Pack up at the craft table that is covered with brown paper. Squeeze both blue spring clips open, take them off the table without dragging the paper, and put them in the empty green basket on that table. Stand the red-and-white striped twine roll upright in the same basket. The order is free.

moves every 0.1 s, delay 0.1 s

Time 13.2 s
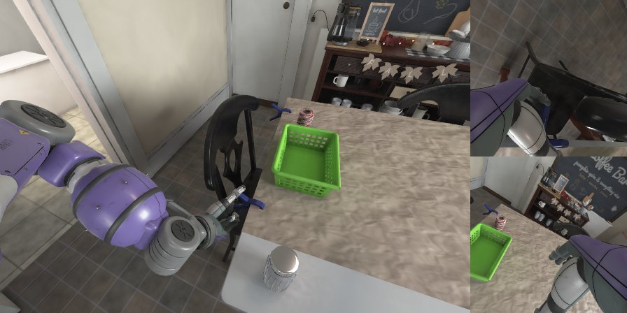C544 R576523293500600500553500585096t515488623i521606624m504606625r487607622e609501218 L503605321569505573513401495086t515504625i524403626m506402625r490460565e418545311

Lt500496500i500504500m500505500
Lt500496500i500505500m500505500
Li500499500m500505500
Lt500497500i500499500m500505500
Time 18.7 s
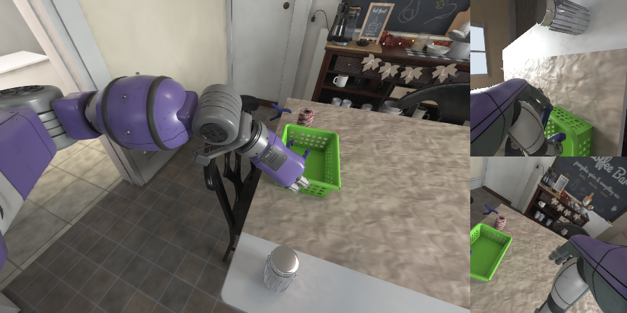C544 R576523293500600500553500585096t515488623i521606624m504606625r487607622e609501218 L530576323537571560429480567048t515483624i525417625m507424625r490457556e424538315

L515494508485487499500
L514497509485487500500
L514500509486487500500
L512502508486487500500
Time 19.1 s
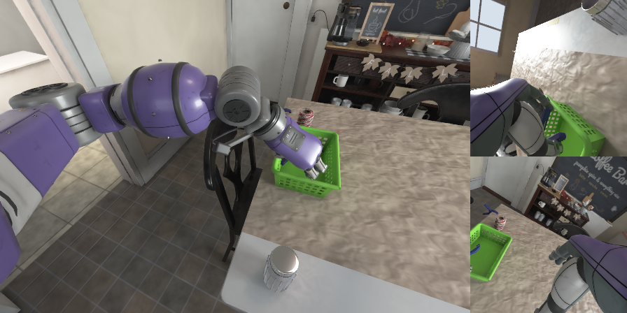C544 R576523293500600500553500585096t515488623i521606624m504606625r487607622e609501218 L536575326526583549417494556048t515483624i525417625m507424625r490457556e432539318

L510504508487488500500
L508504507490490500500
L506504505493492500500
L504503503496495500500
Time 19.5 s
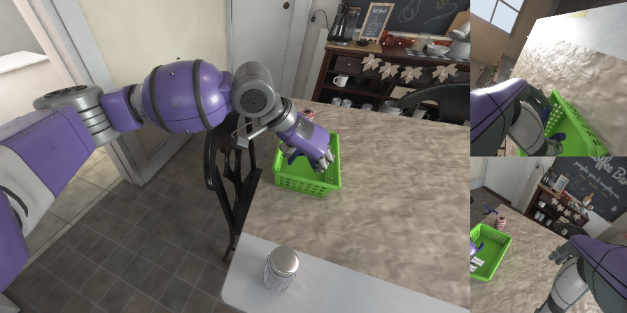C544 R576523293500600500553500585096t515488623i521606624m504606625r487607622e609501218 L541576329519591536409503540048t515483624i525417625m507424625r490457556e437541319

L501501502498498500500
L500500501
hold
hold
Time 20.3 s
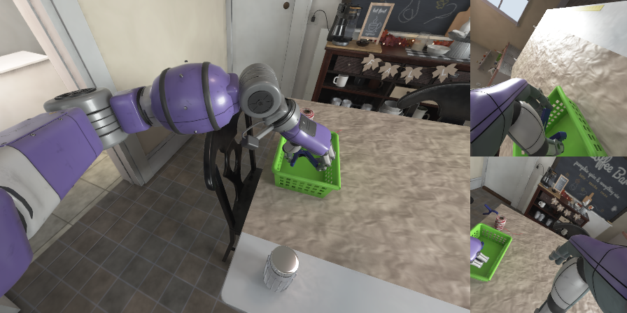C544 R576523293500600500553500585096t515488623i521606624m504606625r487607622e609501218 L542578331514594531405504529048t517484624i524417625m507424625r490457556e440542320

L509513509493486503500
L509517509494486503500e514503501
L506522506496489502500
L503526503497494501500
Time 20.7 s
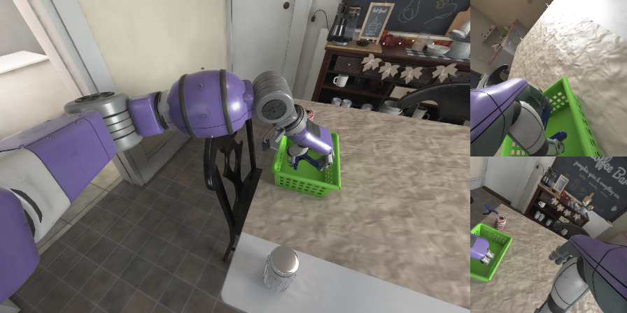C544 R576523293500600500553500585096t515488623i521606624m504606625r487607622e609501218 L545584334505597525401502511048t517484624i524417625m507424625r490457556e446544320

L501524501499498500500
L500520501t501457485m499520494
L500517500
L500514500500500500500t501467491i497517498m500516496
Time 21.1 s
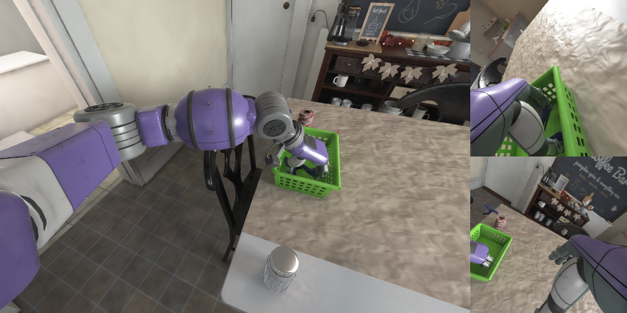C544 R576523293500600500553500585096t515488623i521606624m504606625r487607622e609501218 L546595335503597523400502506048t517483624i524417625m506424625r490457556e447548319

L500508500t501489498i499506500m501506499
Lt501501500i500499500m501500500
Lt501500500i500499500m501499500
Lt500493500i500503500m501500500
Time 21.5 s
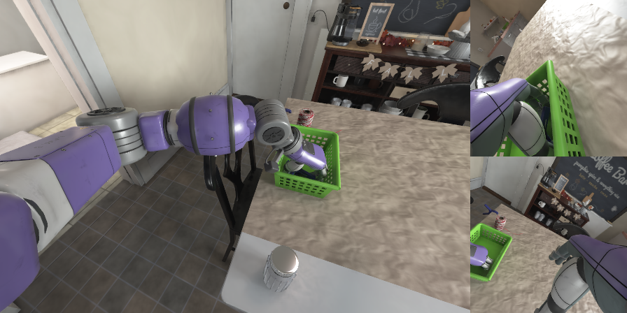C544 R576523293500600500553500585096t515488623i521606624m504606625r487607622e609501218 L546598335503597522400502506066t517496624i525408625m506421626r490457556e447550319

Lt500491500i499507500m500501499
Lt500494500i499504501m500497499r500501501
Lt499499500i499499501m500491499r500501505
Lt499505500i499493501m500484499r500503507
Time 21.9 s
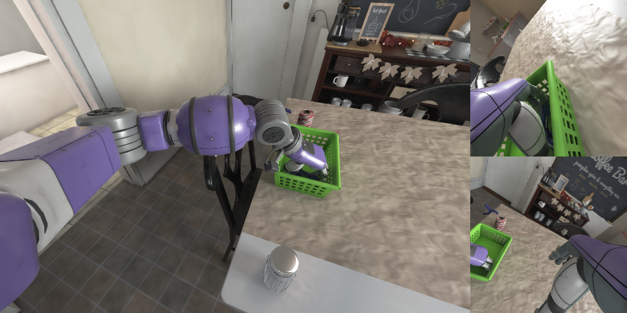C544 R576523293500600500553500585096t515488623i521606624m504606625r487607622e609501218 L546598335503597522400502506070t517496624i525405625m506418625r490457557e447550319

Lt498509501i499491500m500484500r500502507
Li499493499m500491500r500501505
Lt500503500i500499500m500498500
hold
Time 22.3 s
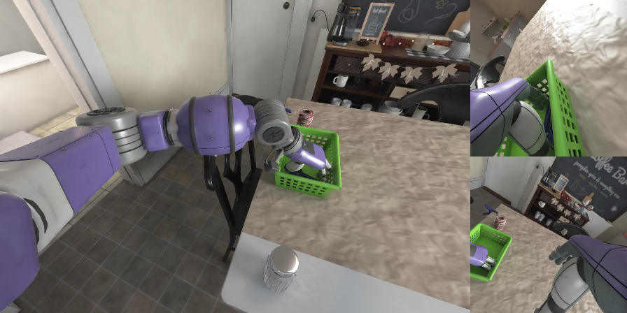C544 R576523293500600500553500585096t515488623i521606624m504606625r487607622e609501218 L546597335503597522400502506091t515505625i524396625m507401625r490460564e447550319

Li500504501r500500501
Li500505500
Li500504500
Li500502499
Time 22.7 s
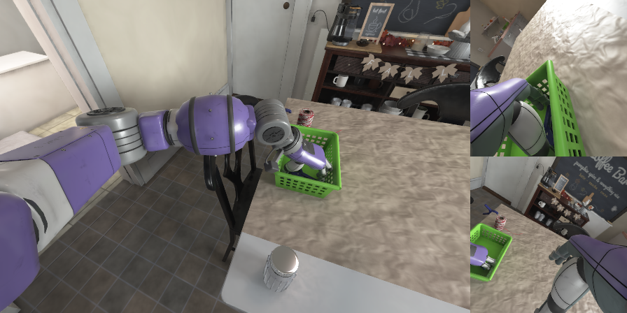C544 R576523293500600500553500585096t515488623i521606624m504606625r487607622e609501218 L546597335503597522400502506087t515504624i523401626m507402625r490460566e447550319

Li500501500
L500498500
L500490500
L501479501501501501500
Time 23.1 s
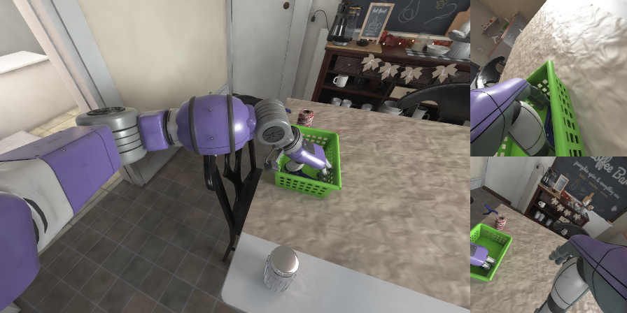C544 R576523293500600500553500585096t515488623i521606624m504606625r487607622e609501218 L546597335503597522400502506087t515504624i524402625m507402625r490460566e447550319

L503468502504504504500
L506462503508508506500
L508466504510510508500e518475508
L509473505511512509500
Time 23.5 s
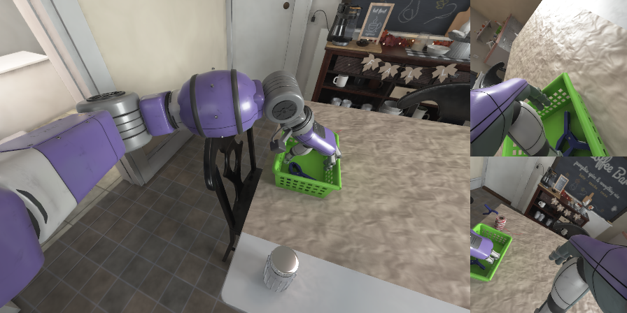C544 R576523293500600500553500585096t515488623i521606624m504606625r487607622e609501218 L548583336500595530401495514087t515504624i523403625m507402625r490460566e450544321

L508480506512512510500
L508484507512512509500
L507486509512513509500
L504488511512512509500t500502500i500498500m500498500
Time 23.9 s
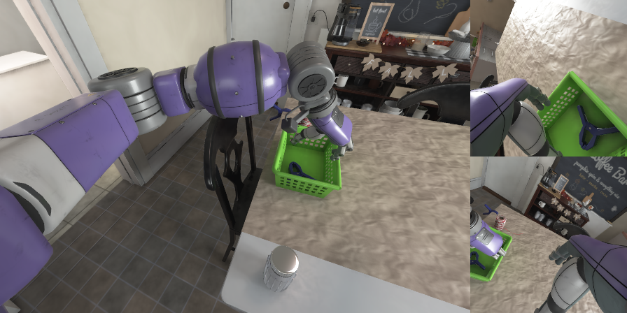C544 R576523293500600500553500585096t515488623i521606624m504606625r487607622e609501218 L551575339494589545406480527087t515504624i523403625m507402625r490460566e458535323

L502489513512512510500t500507499i500495500m500492501
L500489515512513510500t500508499i500494500
L498490519512513509500i500495499
L496491521512513509500i500497499
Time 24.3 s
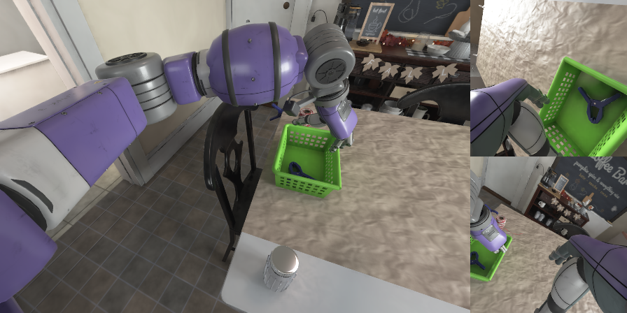C544 R576523293500600500553500585096t515488623i521606624m504606625r487607622e609501218 L551569347492577563418459540096t515511623i524397625m507395626r490460566e464530323

L493493523512512509500
L492493525512512509500
L491494527511512509500
L490495527512513509500
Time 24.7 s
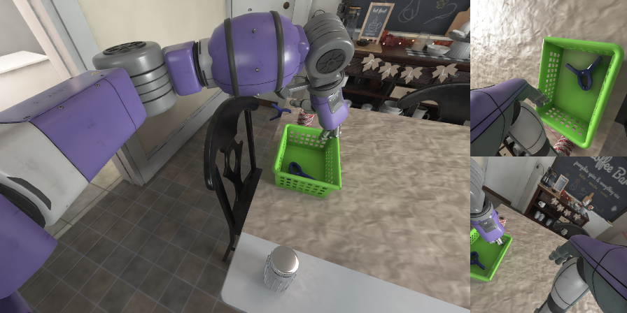C544 R576523293500600500553500585096t515488623i521606624m504606625r487607622e609501218 L549565357496564576432442545096t515513623i524394624m507394626r490460566e465526323

L490496528512513510500e496492500
L491497527512512509500e496492500
L492498527512512509500
L491500528512513509500
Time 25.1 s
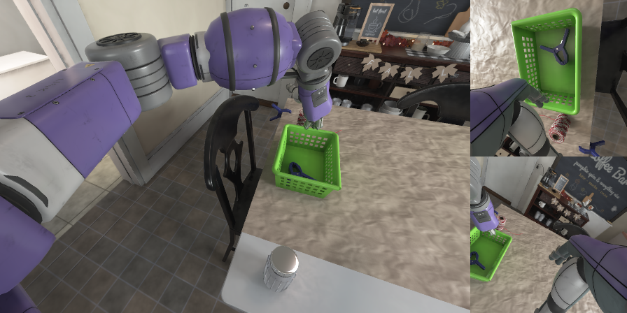C544 R576523293500600500553500585096t515488623i521606624m504606625r487607622e609501218 L545564368502552585448428545096t515513623i524394624m507394626r490460566e463523323

L492500528512513509500
L492500528512513509500
L492500527512512509500
L492501527512512510500
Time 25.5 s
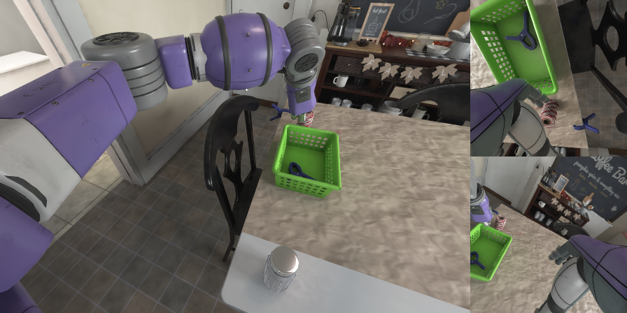C544 R576523293500600500553500585096t515488623i521606624m504606625r487607622e609501218 L542563382515535592469413538096t515513623i524394624m507394626r490460566e462523323

L493502527512513510500
L493503528512513509500
L492503529512513509500
L493503529512512509500
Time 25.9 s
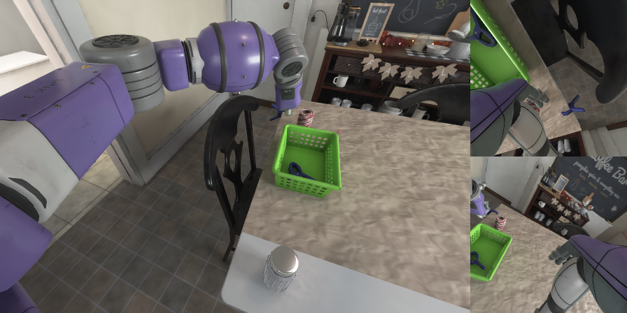C544 R576523293500600500553500585096t515488623i521606624m504606625r487607622e609501218 L539563394528522593488404526096t515513623i524394624m507394626r490460566e461524324

L493503529512512509500
L493502529512513509500
L493502528512512509500
L494502525511510508500
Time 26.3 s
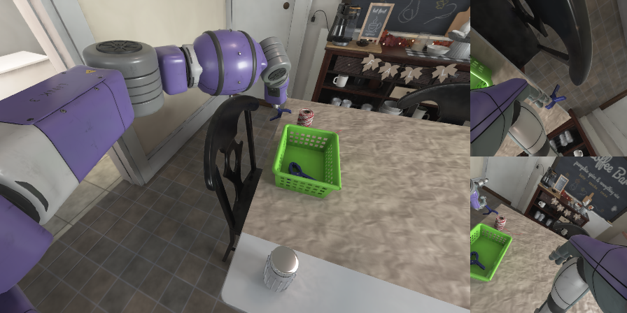C544 R576523293500600500553500585096t515488623i521606624m504606625r487607622e609501218 L537564406543511590505401509096t515513623i524394624m507394626r490460566e460526323

L496502519508508506500
L497502513505506504500
L498501506503503502500
L499500502
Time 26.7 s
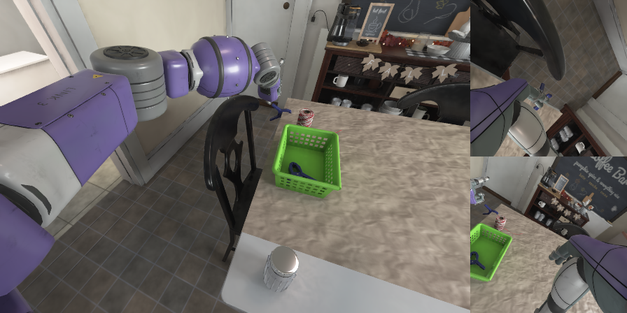C544 R576523293500600500553500585096t515488623i521606624m504606625r487607622e609501218 L536565413552505585513401498096t515513623i524394624m507394626r490460566e462527323

hold
hold
L501500500e502493500
Le503486500
Le505482500
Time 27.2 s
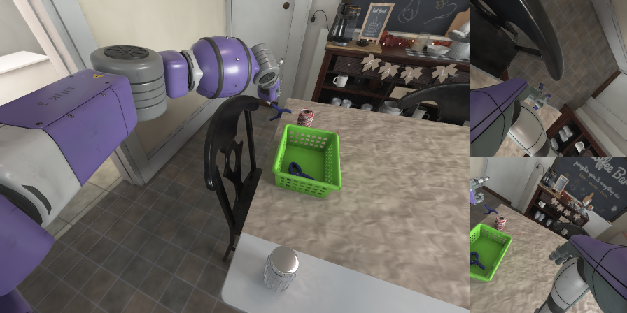C544 R576523293500600500553500585096t515488623i521606624m504606625r487607622e609501218 L536565414552505585514401497096t515513623i524394624m507394626r490460566e462527323

Le505481499
Le507481499
Le507483498
L500500500e509484498
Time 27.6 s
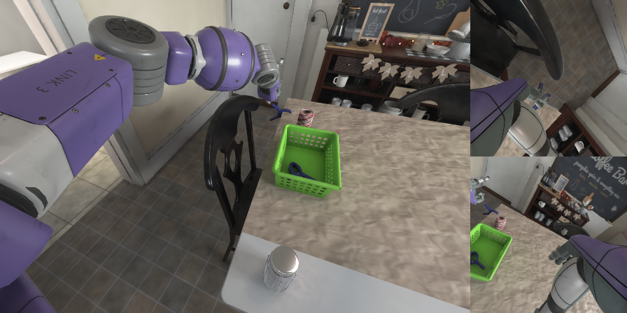C544 R576523293500600500553500585096t515488623i521606624m504606625r487607622e609501218 L536564414552504585513401497096t515513623i524394624m507394626r490460566e464519323

Le510484497
L500500500499500500500e511484496
Le511485495
Le511488496
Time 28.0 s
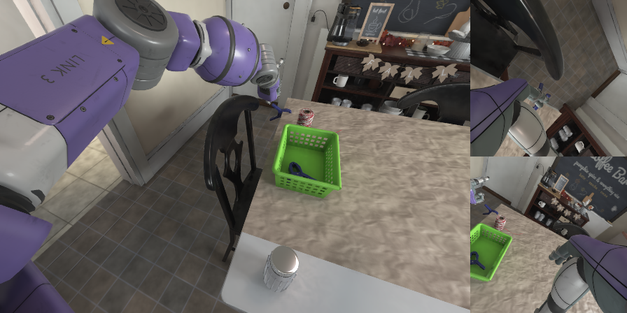C544 R576523293500600500553500585096t515488623i521606624m504606625r487607622e609501218 L536564414552505585513401497096t515513623i524394624m507394626r490460566e468512322

hold
hold
hold
hold
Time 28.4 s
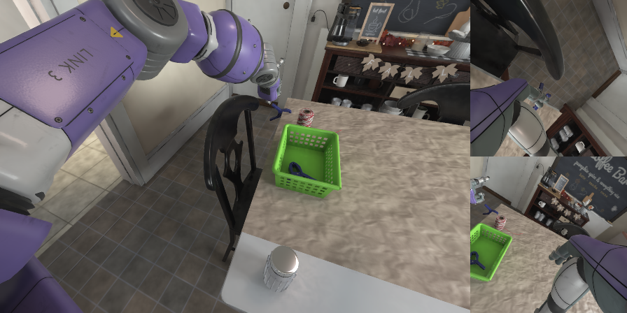C544 R576523293500600500553500585096t515488623i521606624m504606625r487607622e609501218 L536564414552505585513401498096t515513623i524394624m507394626r490460566e471509321

R500503500e501506503 L500504500e496506502
R501510501e502518507 L500512500e489521506
R501519501e504529510 L500521500e485533509
R501526501499500500500e504533510 L500526501e485539509
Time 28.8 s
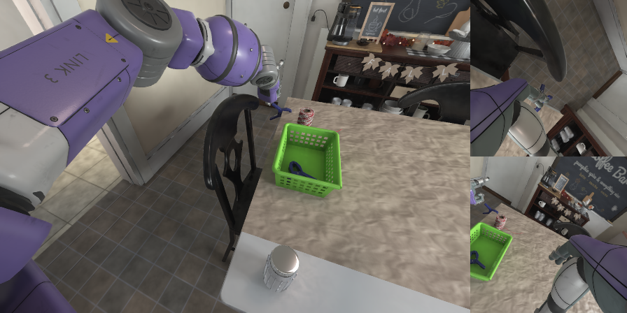C544 R576524293500600500553500585096t515488623i521606624m504606625r487607622e609502218 L536566413552505585514401498096t515513623i524394624m507394626r490460566e469511321

R500524501e504531509 L500524501500500500500e488536508
R500520501e503527509 L500520501e490531507
R500518500e503525508 L501517500e491528507
R500521500e504528508 L500521500e491532507
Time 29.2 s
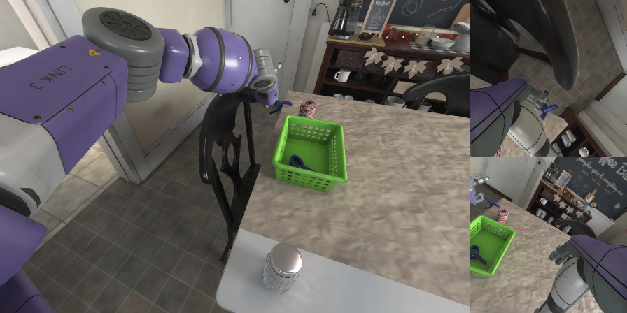C544 R574525291500600500553501585096t515488623i521606624m504606625r487607622e609506220 L534567411552506585514401498096t515513623i524394624m507394626r490460566e462517322

R500519500e503526508 L500520501e491530507
R500520500e503527508 L500519500e491531507
R500520499e503528509 L500519500e491534507
R500519500e503528510 L500519500e491536506
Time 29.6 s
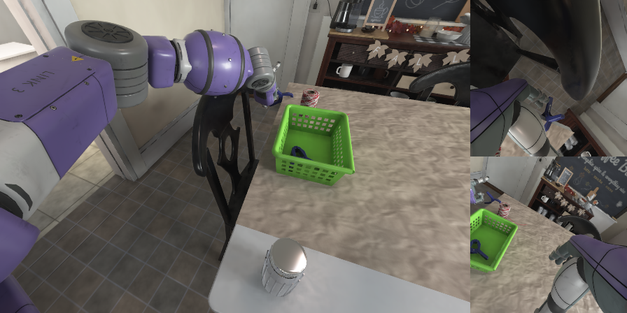C544 R572523288500600500553501585096t515488623i521606624m504606625r487607622e609507220 L532565408552506585514401498096t515513623i524394624m507394626r490460566e457519322

R499516499e502525510 L500515500e491536506
R499509499e501518509 L500506500501500500500e492529504
R499502499501500500500e500509505 L500502499e496519502
R500501502
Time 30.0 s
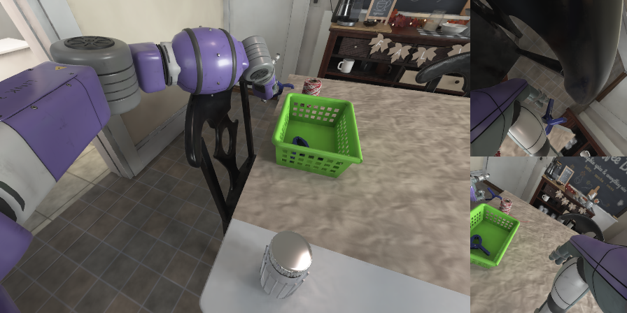C544 R571519285500600500553500585096t515488623i521606624m504606625r487607622e608508223 L531557406552503585513401496096t515513623i524394624m507394626r490460566e452524323

R501502503 L501504503500500500500
hold
hold
R500501503 L499506501
